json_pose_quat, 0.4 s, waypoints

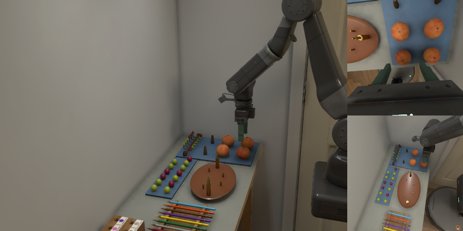R 450 -163 113, 0 0 -100, 2 -100 0, 72. Camera 183 1209 703, 36 -87 -34, -93 -37 -5
{"arm": {"position": [0.450, -0.163, 0.113], "rotation": [0.001, -1.000, -0.009, 0.002], "gripper": 0.072}}

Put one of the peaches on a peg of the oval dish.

{"arm": {"position": [0.447, -0.155, 0.038], "rotation": [0.000, -1.000, -0.009, 0.001]}}
